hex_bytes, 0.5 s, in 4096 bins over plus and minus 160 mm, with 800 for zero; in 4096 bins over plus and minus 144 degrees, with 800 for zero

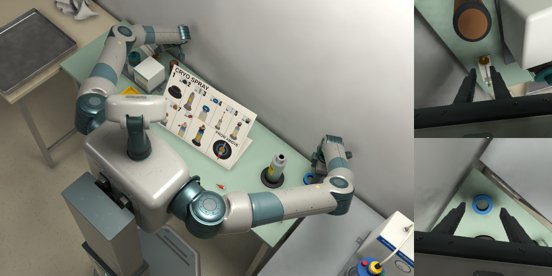R 567 1701 835, 0 100 0, -22 0 -98, 84. L -120 1681 1477, -40 83 38, -79 -11 -61, 33. Base. Camera 1761, 6 86 51, 100 -7 0

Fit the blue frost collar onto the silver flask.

8097F19DC800800800576800800800800800800BD8800800800
